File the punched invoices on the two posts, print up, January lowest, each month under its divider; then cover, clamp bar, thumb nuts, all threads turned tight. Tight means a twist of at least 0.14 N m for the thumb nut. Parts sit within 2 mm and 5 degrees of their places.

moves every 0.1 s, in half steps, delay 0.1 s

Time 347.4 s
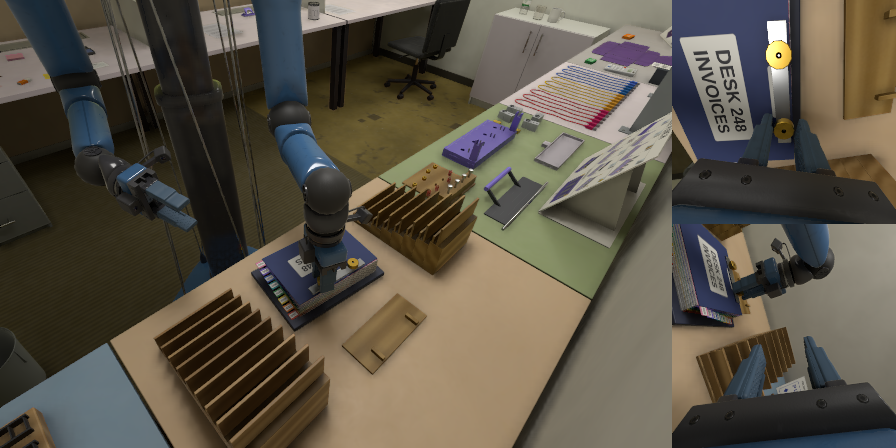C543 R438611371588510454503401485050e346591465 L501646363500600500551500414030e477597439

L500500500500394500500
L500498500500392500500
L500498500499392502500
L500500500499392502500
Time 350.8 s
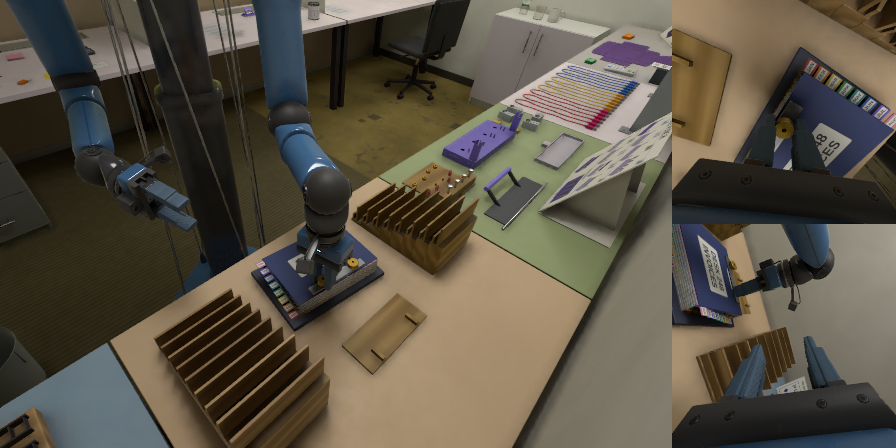C543 R438611371588510454503401485050e346591465 L501646363500600500420500560023e477597439

L498500499500608500500
L498500499500608500500
L498500499498608499500
L497500501498608499500
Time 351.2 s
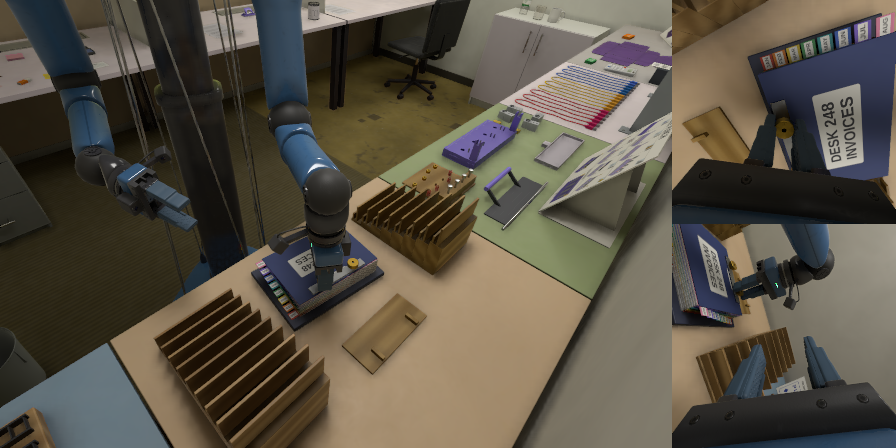C543 R438611371588510454503401485050e346591465 L501646363500600500490500599023e478597438

L497500501500608500500
L497500501500608500500
L497500501500608500500
L497500501500608500500
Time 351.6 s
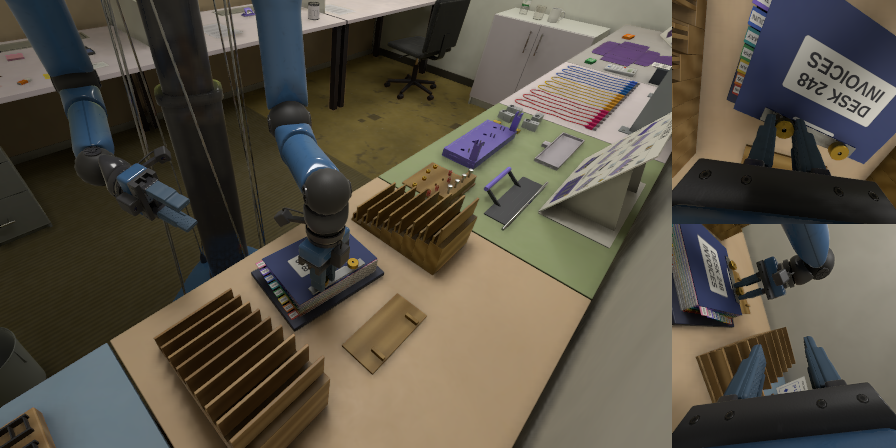C543 R438611371588510454503401485050e346591465 L501646363500600500566500575023e477597439

L499500502500608500500
L499500502501608498500
L499500502501608498500
L499500502500606500500
